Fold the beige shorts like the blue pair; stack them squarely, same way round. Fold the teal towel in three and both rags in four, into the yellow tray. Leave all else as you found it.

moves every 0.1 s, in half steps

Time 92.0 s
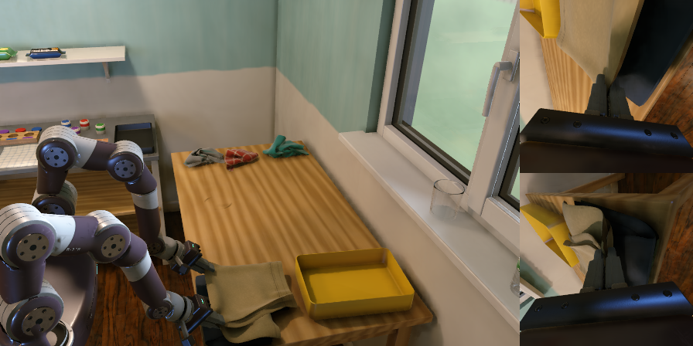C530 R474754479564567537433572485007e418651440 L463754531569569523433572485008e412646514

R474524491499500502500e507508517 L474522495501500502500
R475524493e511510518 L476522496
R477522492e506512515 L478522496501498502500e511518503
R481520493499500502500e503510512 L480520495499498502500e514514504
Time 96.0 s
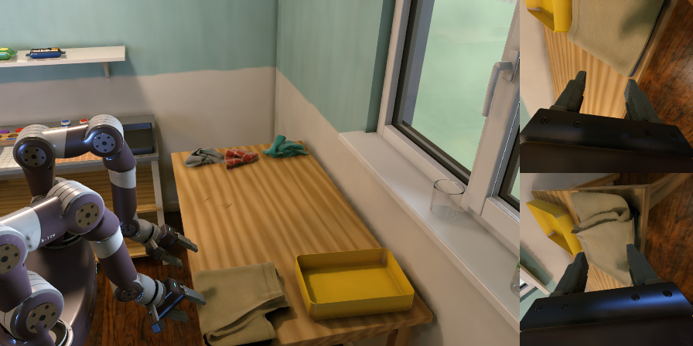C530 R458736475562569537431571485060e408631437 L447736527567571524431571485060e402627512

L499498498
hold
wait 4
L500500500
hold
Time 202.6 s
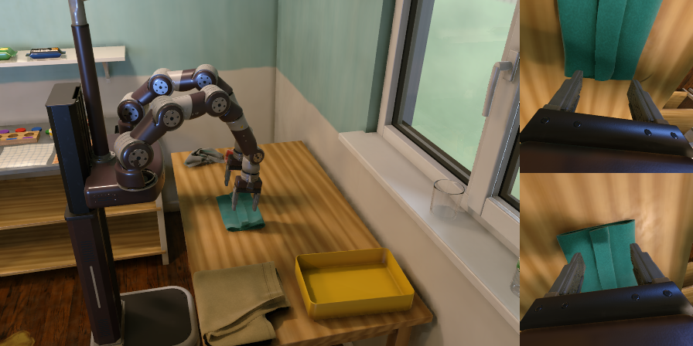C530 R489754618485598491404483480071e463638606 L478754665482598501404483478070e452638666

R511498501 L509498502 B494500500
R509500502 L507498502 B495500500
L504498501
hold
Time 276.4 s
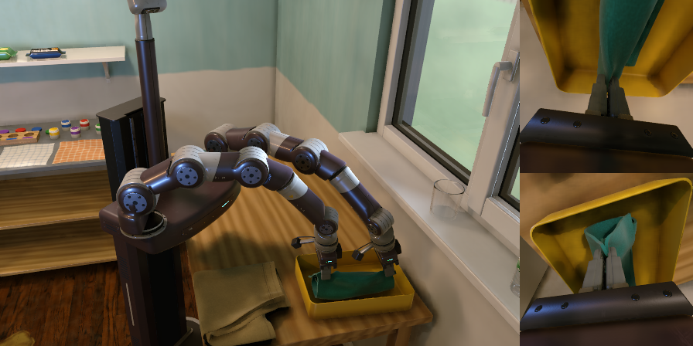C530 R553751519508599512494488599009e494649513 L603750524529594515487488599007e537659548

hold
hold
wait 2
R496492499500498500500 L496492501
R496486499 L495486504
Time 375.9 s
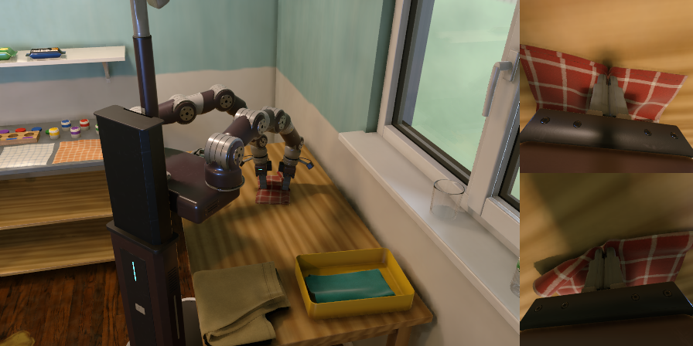C530 R534771686488599501494500400003e513669640 L509770688512599499505500600005e465658668

R499462498 L495468497500500500495
R499456498 L495458497
R499452498 L498454499
R498450499 L498454501
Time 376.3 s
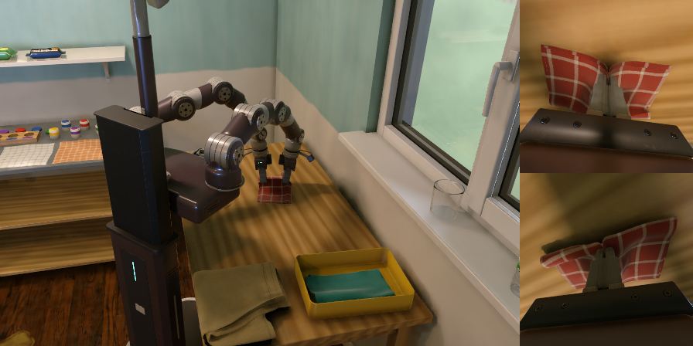C530 R534761686488599501494500400002e513661640 L509761688513599499505500600003e464650667

R498450499 L498452501
R498450499 L498450499
R498448499 L498448499
R498448499 L498448499
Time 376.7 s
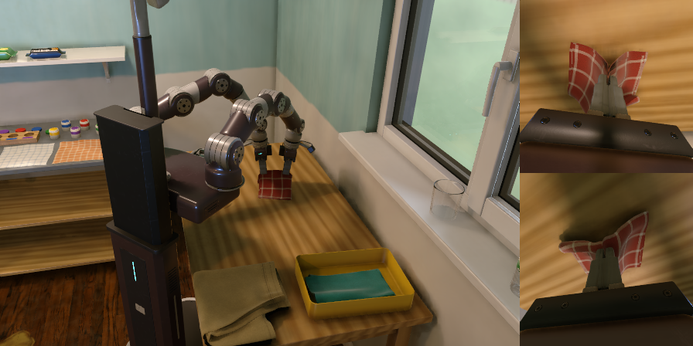C530 R534752686488599501494500400002e512651638 L509752688513599499505500600003e462642666

R499450498 L498450499
R499450498 L498452499
R498452499 L498454501
R500454500502506499500 L498454501502508499500
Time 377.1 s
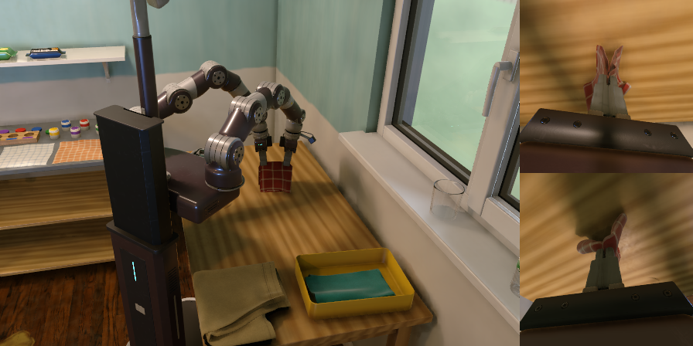C530 R534740686488599501494501400002e511644636 L509740688513599499506500600003e459634664

R501458498504514499500 L500458500506514498500
R504460493507522496500 L506458498508522498500
R509460489509528495500 L512460499510528497500
R514460484510530497500 L519460501512530497500
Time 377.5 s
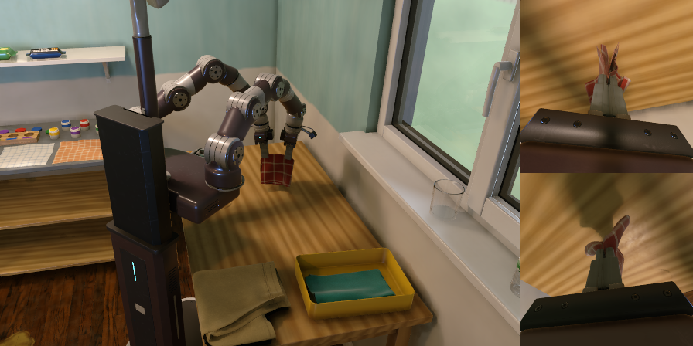C530 R536731685492599509476507403002e510635632 L511731688515599503524493597003e457628662

R517462481510530497500 L523462502512530497500
R520464476509530495500 L529464500511530495500
R523464471509530495500 L535464498511530495500
R524466466509530495500 L537464500511530495500
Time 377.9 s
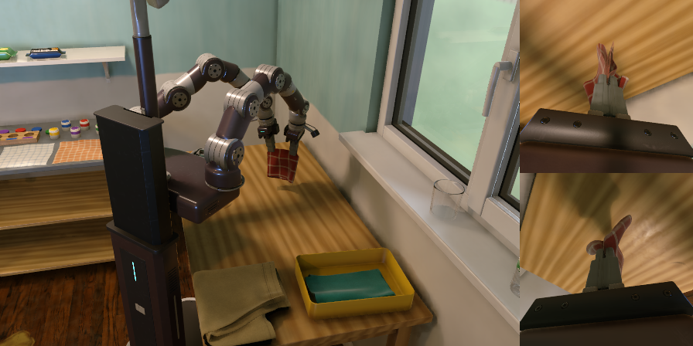C530 R541724680498598519455516412002e509625625 L518723688519598507545485588003e457626659

R526466466509530495500 L539466499511530495500
R524470466507528496500 L537472498509528495500
R523474471507524496500 L533476499509524495500
R516482477505518496500 L525482501507516496500
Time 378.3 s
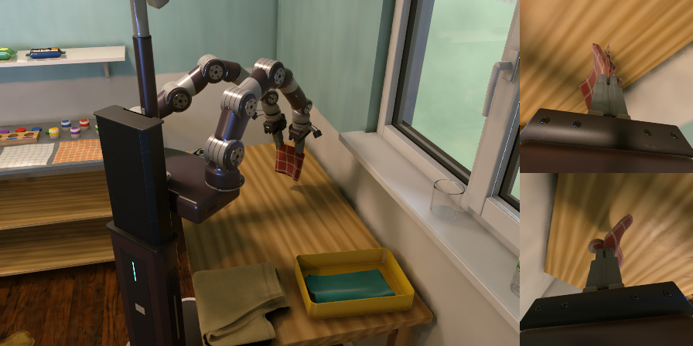C530 R546718673505597525440523423002e508618617 L527718688524597510560477576003e458627657

R510488483504512499500 L517488501504512499500
R506492490 L506494500502506499500
L498498501502502499500
R499498498499500498500
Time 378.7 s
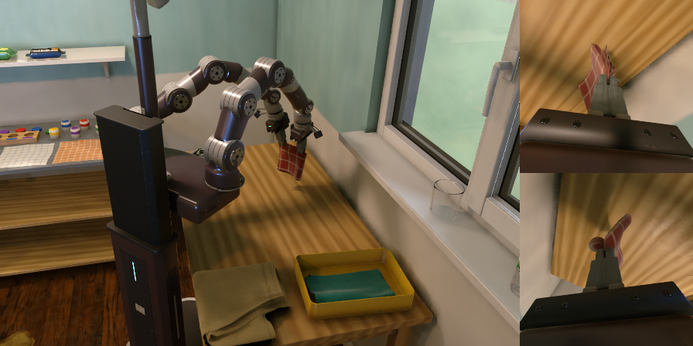C530 R547717671506596526437524426002e508617615 L529717688525596510564476573003e459627657

hold
hold
hold
hold
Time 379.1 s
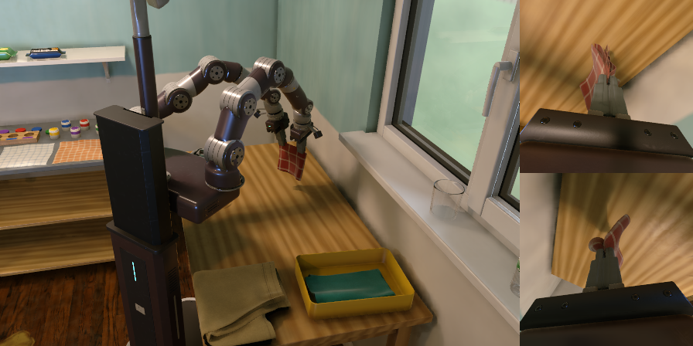C530 R547717671506596526437524426002e508616615 L529717688525596510564476573003e459627657

hold
hold
hold
hold
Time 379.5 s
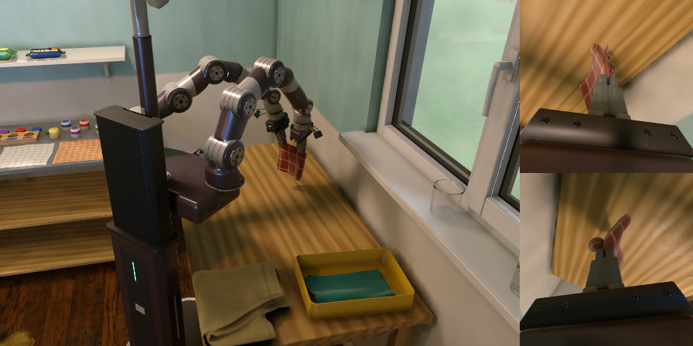C530 R547717671506596526437524426002e508616615 L529717688525596510564476573003e459627657

hold
hold
hold
hold
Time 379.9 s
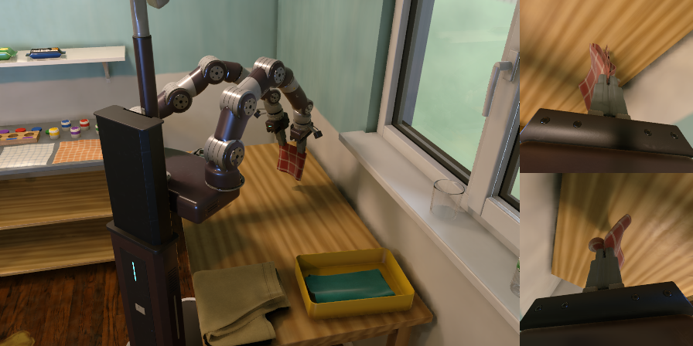C530 R547717671506596526437524426002e508616615 L529717688525596510564476573003e459627657

hold
hold
hold
hold
hold
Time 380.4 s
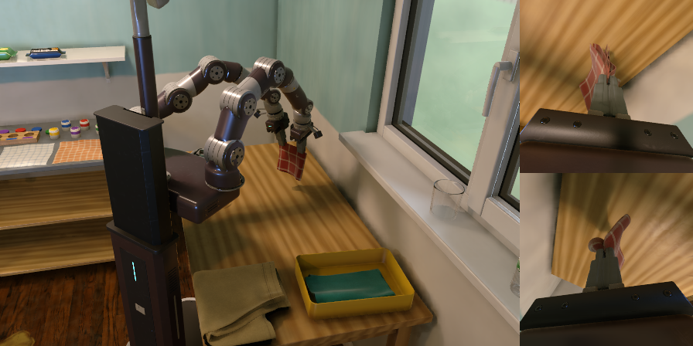C530 R547717671506596526437524426002e508616615 L529717688525596510564476573003e459627657

hold
R498496499 L494498500
R495494497 L493496498
R495494497 L491496496
R495494497 L493496496500498500500
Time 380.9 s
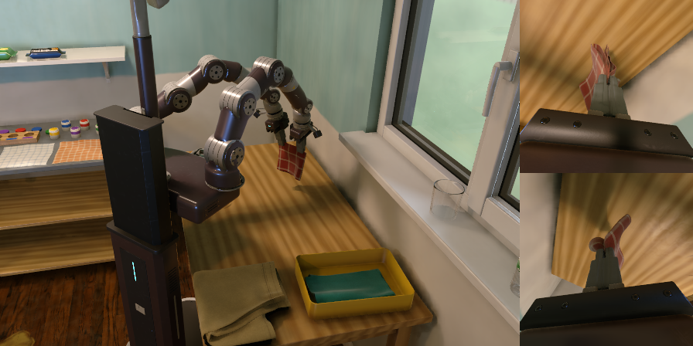C530 R547716671506596526437524426002e508616615 L528716687525596510563476573003e458627657

R495496497
hold
hold
L496498499
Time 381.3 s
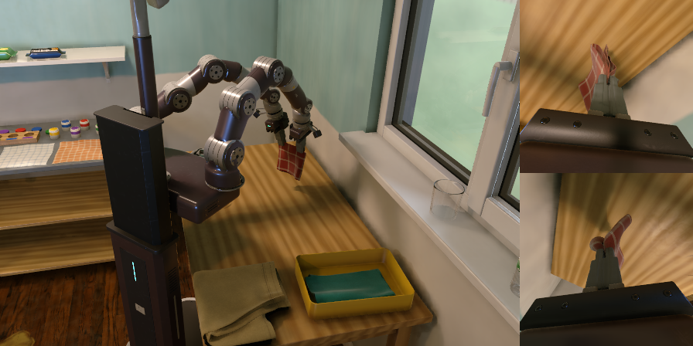C530 R547716671506596526437524426002e507616615 L528716687525596510563476574003e458626656

hold
L496498499
hold
hold
hold
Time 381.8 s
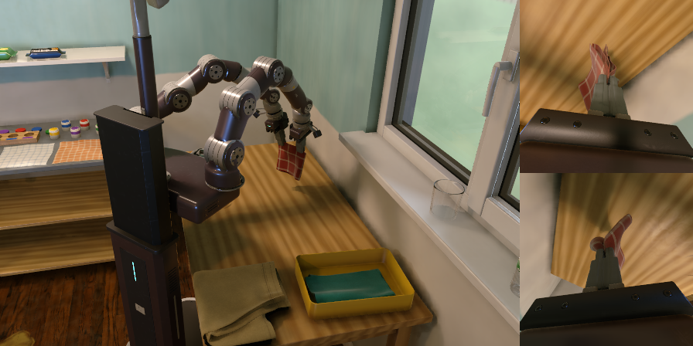C530 R547716671506596526437524426002e508616615 L528716687525596510563476574003e458626656

B500498499
B498495492
B495491480
B493486468
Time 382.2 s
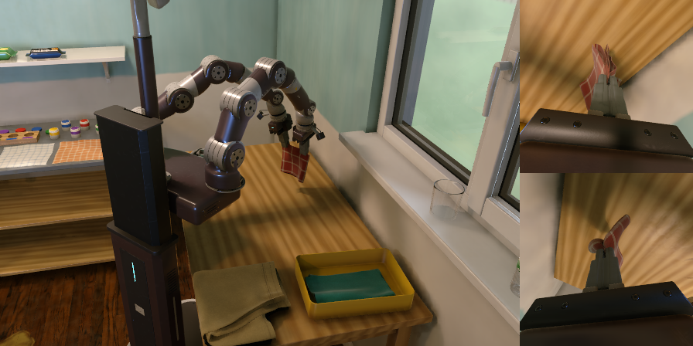C530 R551716664507596525434524429002e509616610 L533716680525596509566476571003e461626653

B490480458
B488476448
B486472439
B483469431
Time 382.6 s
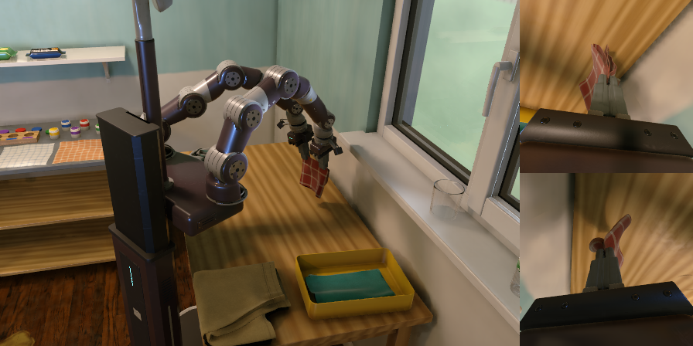C530 R568716631511596524423524441002e517616587 L553716650526596505577476559003e476626637

B482467426
B482466425
B481465422
B481466423
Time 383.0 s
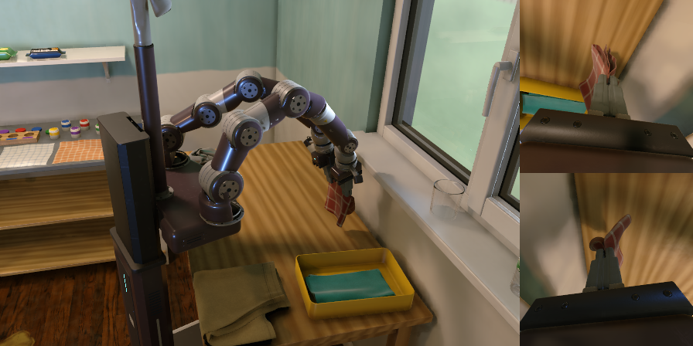C530 R580716580516596521411524460002e521616551 L570716603527596499589476540003e492626609

B482467426
B483468431
B485471437
B487475445
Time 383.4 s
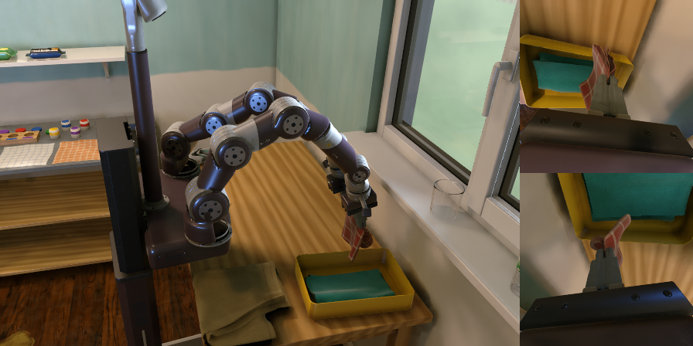C530 R581716535521596517405524479002e517616517 L576716559526596494595476521003e501626580

B489479454
B491484464
B494489476
B497494487
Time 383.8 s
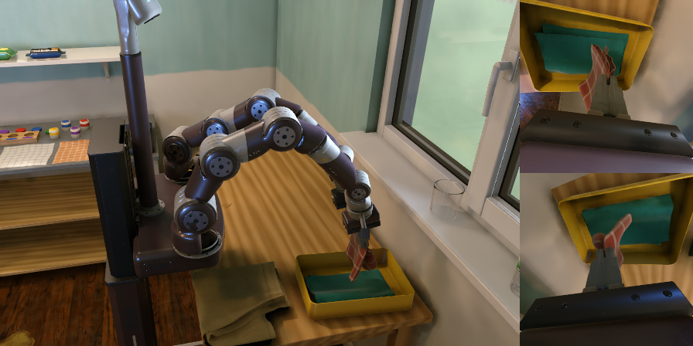C530 R579716514522596515404524488002e512616500 L575716539525596491596476512003e504626564

hold
hold
hold
hold
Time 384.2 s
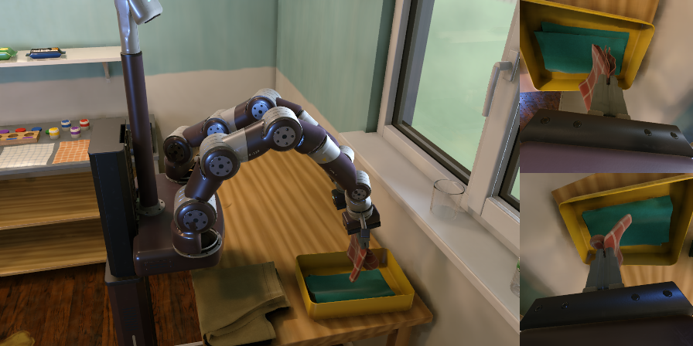C530 R579716514522596515404524488002e512616499 L576716539525596490596476512003e504626563

hold
hold
hold
hold
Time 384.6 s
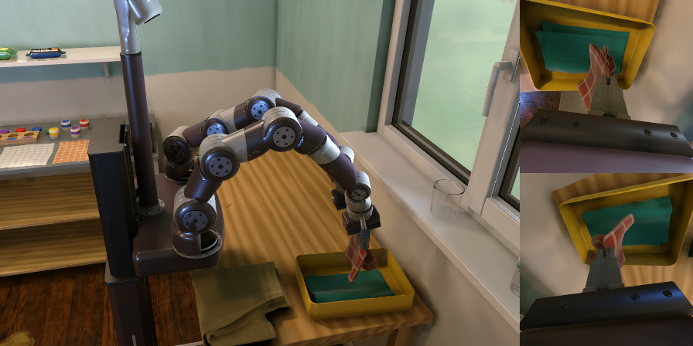C530 R579716514522596515404524488002e512616499 L576716538525596491596476512003e504626563

hold
hold
hold
hold
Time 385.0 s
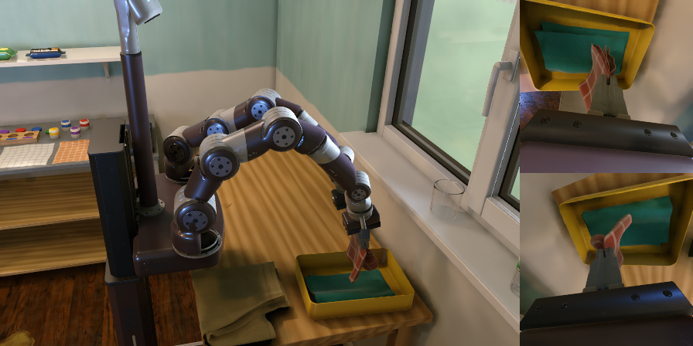C530 R579716514522596515404524488002e512616499 L576716538525596491596476512003e504626563

hold
hold
hold
hold
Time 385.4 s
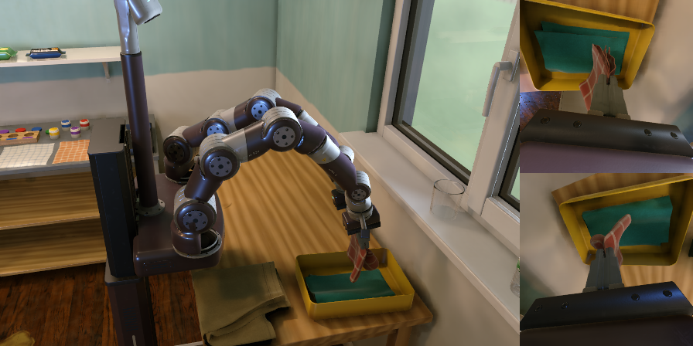C530 R579716514522596515404524488002e512616499 L576716539525596491596476512003e504626563

hold
hold
hold
hold
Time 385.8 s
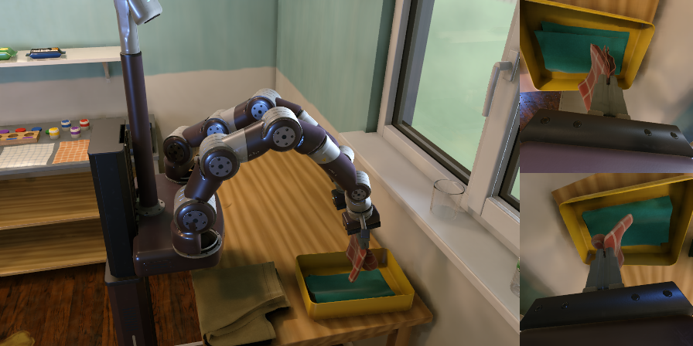C530 R579716514522596515404524488002e512616499 L576716539525596491596476512003e504626563

R502500501499500498500 L502500501501500498500
R507504504500500494500 L507504504500500494500
R512510507501500489500 L514510504501500489500
R517514508502500487500 L518514505502500487500
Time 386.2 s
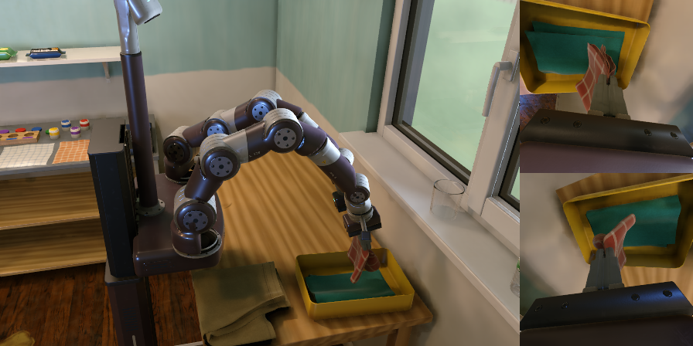C530 R581718515527595516405529488002e512617500 L578718539530595492595471512003e504627563

R523516508501500483500 L521518507501500483500
R525518507501500481500 L525518507501500481500
R525520507503500480500 L523520508503500480500
R523522506503500480500 L523522508503498480500
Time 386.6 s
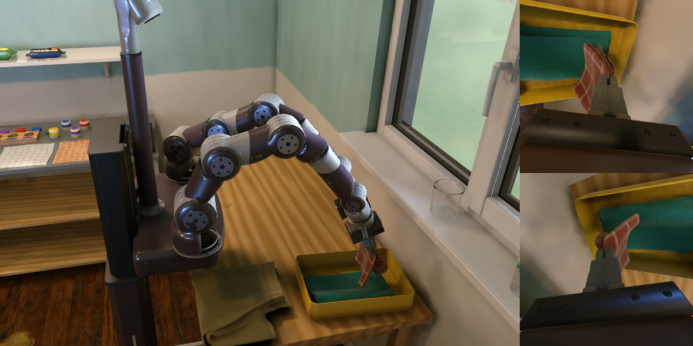C530 R587723517539590518410541489002e514621500 L584723540542590493590459511003e506630563

R522522504501500481500 L523524506503500482500
R520522505501500483500 L520524505501500483500
R520524505502502485500 L520524505501500483500
R518524503500500485500 L518524505502500485500
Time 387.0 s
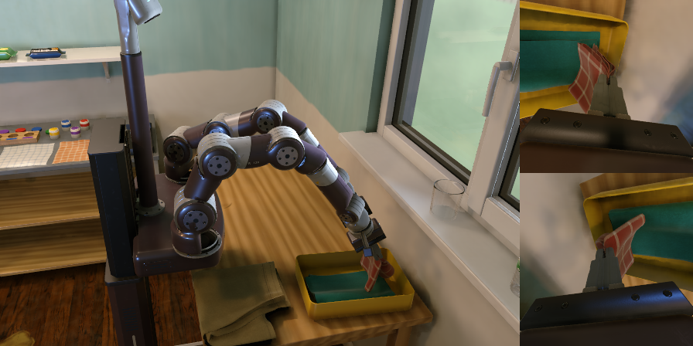C530 R592729518549585519415551489002e514629500 L589729541552585494585448510003e508634562

R516522504500500485500 L518522503502500487500
R513520502501500487500 L513520502501500487500
R509514502502500491500 L509514502501500489500
R502508501502500493500 L505508503
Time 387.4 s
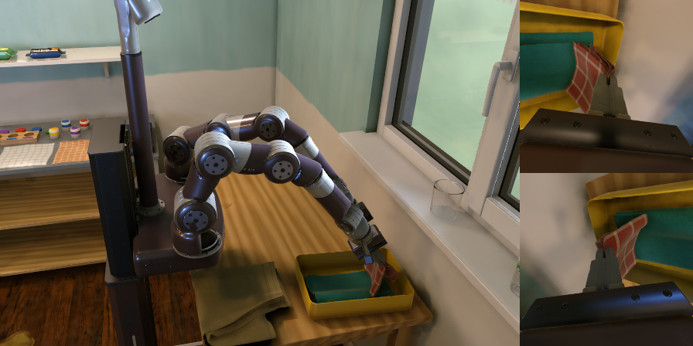C530 R595733518555581519419557490002e511638500 L592733541559581495581442510003e509639561

R500502500 L501504502
L499500502499498498500
hold
hold
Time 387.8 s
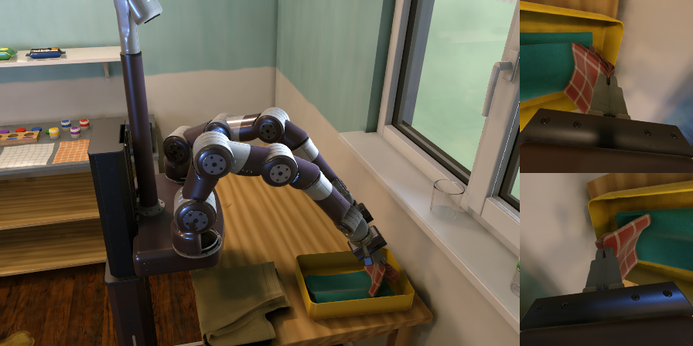C530 R595734518556580520420559490002e510640500 L592734541559580495580441511003e510640561

hold
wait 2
L496498501
hold
R496502501 L494502502
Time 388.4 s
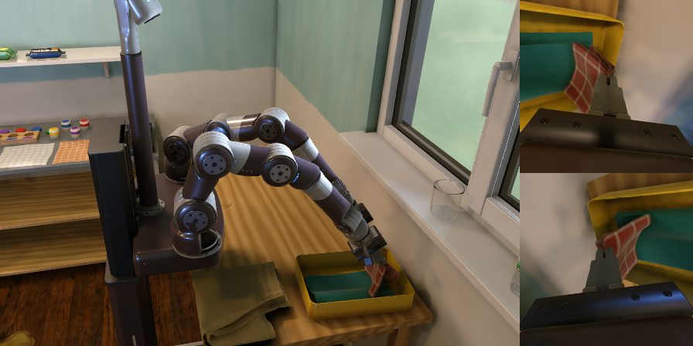C530 R595734518556580520420559490002e510640500 L592734541559580495580441511003e509640561

R494508500 L492506502
R491510498 L490508501500502500500
R487510498 L485510498
R480510497498502501500 L479510498501500502500
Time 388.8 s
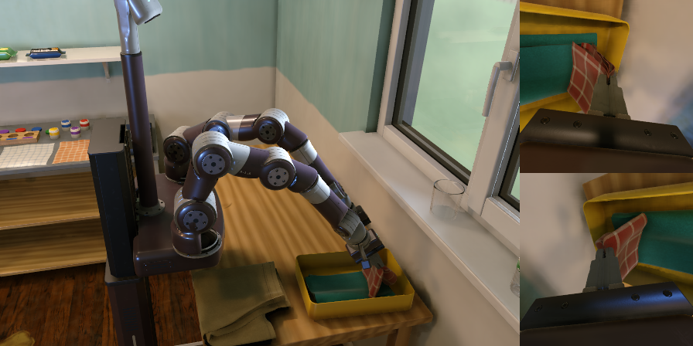C530 R593737517556581520419558490002e509643499 L590736541559581495581442510003e509641561

R474508497499502502500 L473508499
R468506499499500504500 L469506500499500504500
R468504499499500504500 L468506499500500506500
R468508497498500507500 L468508499500500506500
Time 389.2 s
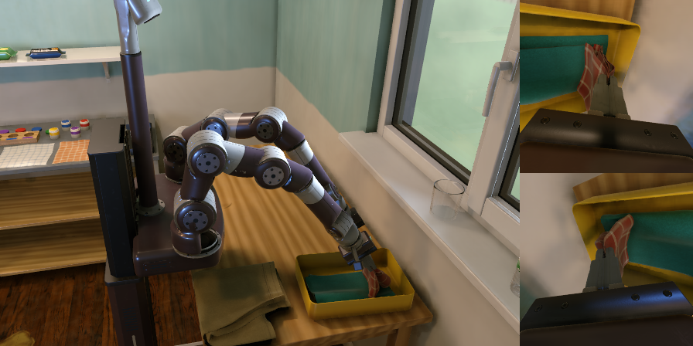C530 R587738517554582519418556490002e506642499 L584738540556583495583445510003e508639560

R470508496498500507500 L468508499499500504500
R470510498500500506500 L468510499499500504500
R470510498500500506500 L468512499500500506500
R472512497498500507500 L470512498500500506500
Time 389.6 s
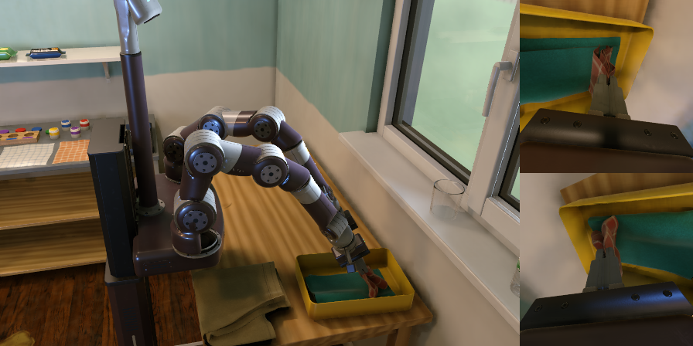C530 R581741516549585518415552490002e505641499 L578740539553585494585448510003e506638559

R474514497498500507500 L473514499500500506500
R477514498500500506500 L475514499500500506500
R479512498499500504500 L479512500500500506500
R483508499499500502500 L484510501499500504500
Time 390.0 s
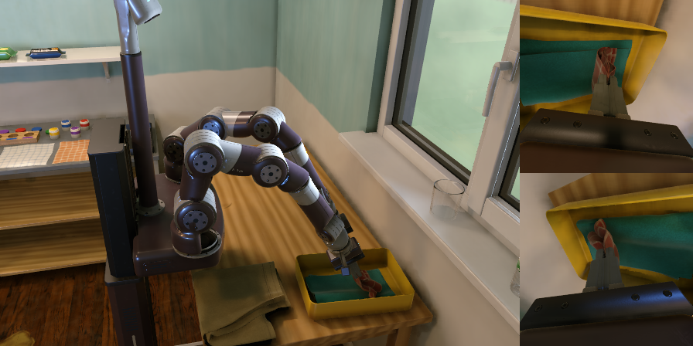C530 R577744515546587518413548489002e505640499 L574744539549587494587452510003e506638558

R487504499499500502500 L485506500499500502500
hold
hold
hold
hold
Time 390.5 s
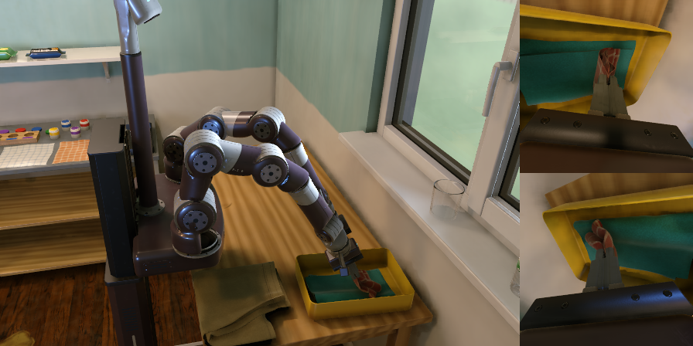C530 R576744515545588517412547489002e505640499 L573744539548588494588453511003e506638558

R494502502 L494502502501500502500
R490504501501500502500 L490506501
R487508499501500504500 L485508500499500502500
R483512499500500506500 L483510499499500504500
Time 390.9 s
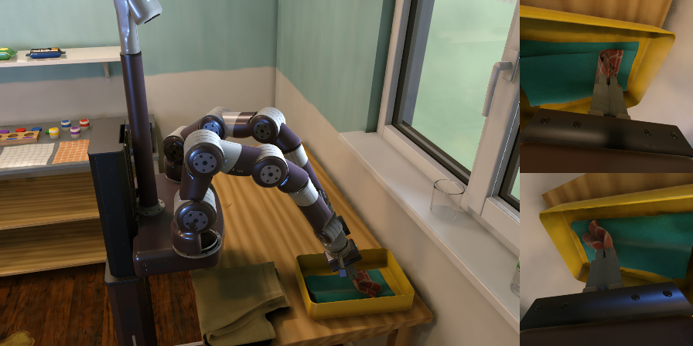C530 R574746515544588518412546489002e504641499 L571746539547588494588454511003e506639558

R479514498500500506500 L479514500500500506500
R477516498500500506500 L477520500498500507500
R477518498498500507500 L477520498498500507500
R477520498498500507500 L475520499500500508500
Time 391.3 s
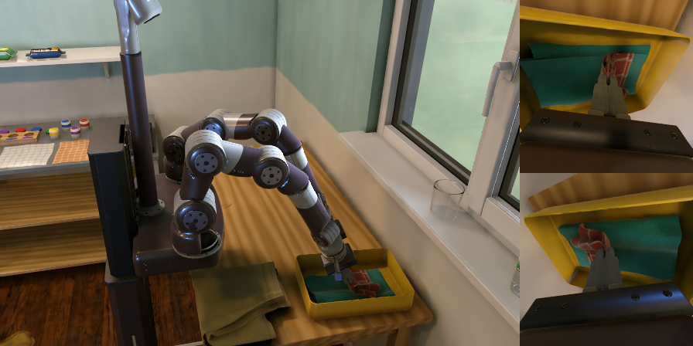C530 R570750515539591517409541489002e505641499 L567750538542590493590459511003e507640557

R477518498500500506500 L475520499500500508500
R476518496500500506500e513504501 L475520499498500507500
R479518498500498506500e516504499 L477520500497500505500
R479520498500500506500e510510499 L479520500499500504500
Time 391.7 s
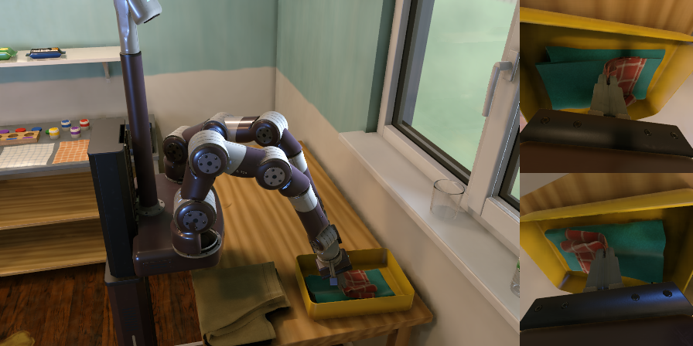C530 R566754514534592517408537488002e507643499 L563754537538592492592463511003e508642556

R479520498500500506500e502512501 L477520500500500506500
R479520498497500505500 L477520500500500506500
R481518499499500504500 L479520500499500504500
R483516499499500504500 L481518499499498504500
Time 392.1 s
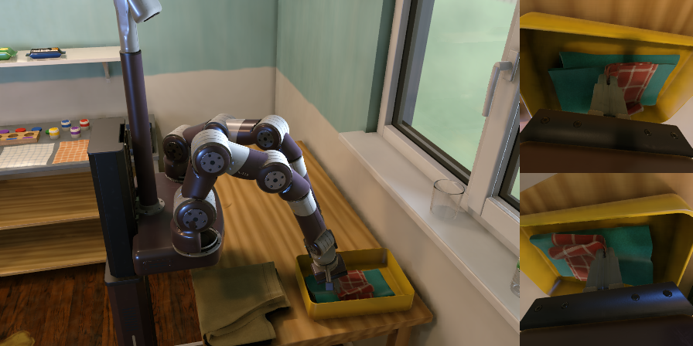C530 R562759513531594517406533488002e507645499 L559759537533594492594467511003e508644555

R487510499 L485510500
R490506501 L488508501
R494502500
hold
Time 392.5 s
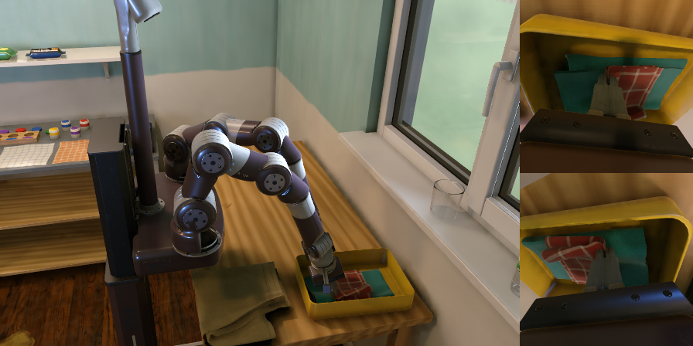C530 R560761513530594516406532488002e507647499 L557761537533594492594468512003e508645555

hold
hold
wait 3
L495498504
hold
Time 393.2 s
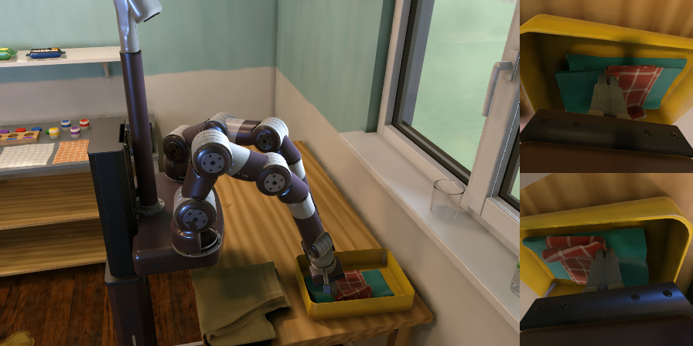C530 R560761513530594517406532488002e507647499 L557761537532594492594469512003e508645555

hold
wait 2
R494498500499500502514 L494498502501500502514
R492498500499500502510 L490498501501502502509
R490496501 L490498501
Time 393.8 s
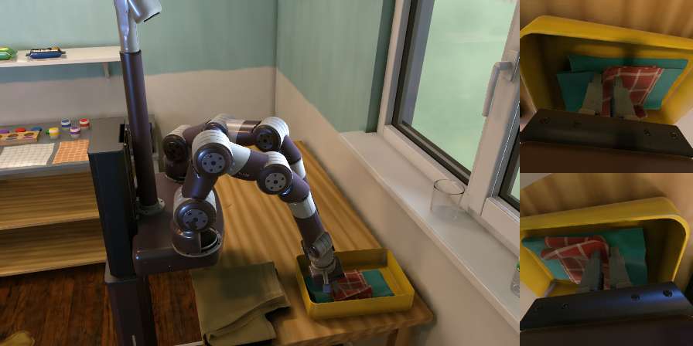C530 R559761513528594516406531488012e508646499 L556761537531595492595470512012e508645555

R489496499501500502506 L490498501498500501506
R489496499 L488498501
R489498499499500502506 L488498501501500502506
R489498499 L489496499501500502500
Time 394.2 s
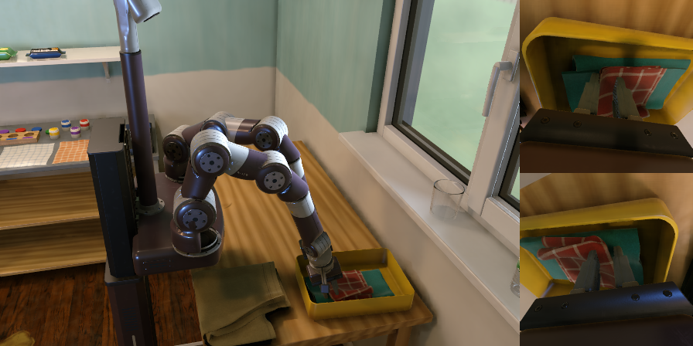C530 R557761513527595516405529488024e507645499 L554761537531595492595470512024e508644555

R489498499 L489498499
L492498500
hold
hold
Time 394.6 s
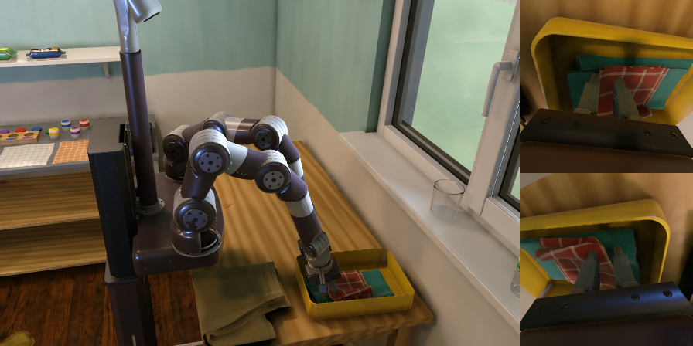C530 R556761512527595516405529488024e507645499 L553761536530595492595471512024e507644554

hold
R494494502499500502504 L494494502499500502504
R490486501 L490488501
R487480499499502504500 L488482501499500504500
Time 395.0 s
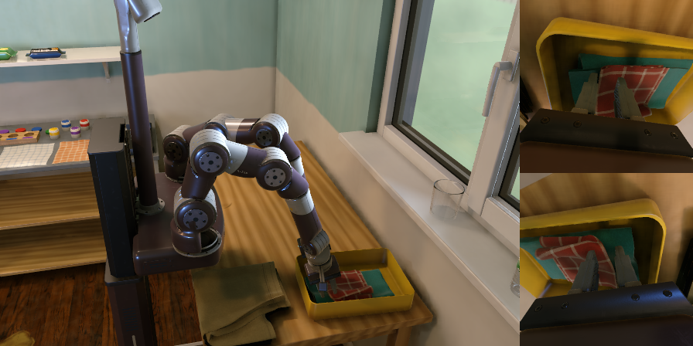C530 R555759512526595515405527488028e507643499 L552759537529595491595472512028e508642554

R484474501 L484474501499500504500
R484470501499500504500 L482470501500500506500
R485464498 L484464501500500506500e491470507
R489462497499500504504 L488462501498500507504
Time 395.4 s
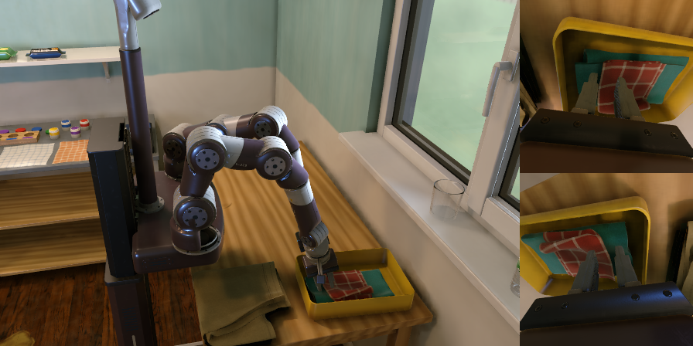C530 R552752512523596515404525488028e507635499 L550754537526596492596475512031e507636554

R489464497 L484456502
R491458498501500504500 L488454501499502502500
R489460497499500504500 L487460504501502504500
R491462496499500504500 L488460503499500504500
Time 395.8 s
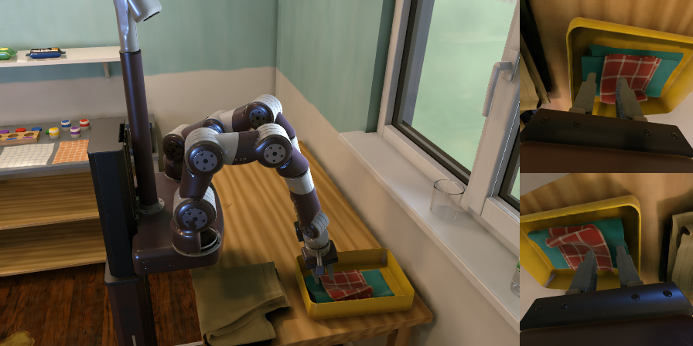C530 R551744511520597514403522488032e507627499 L548744537523597490597478512032e503628557

R491462496499500504500 L488460503499500504500
R491462496500500506503 L490462503499500504503
R491462496 L490460503499500504500
R491464498499500504497 L491464505499500504497
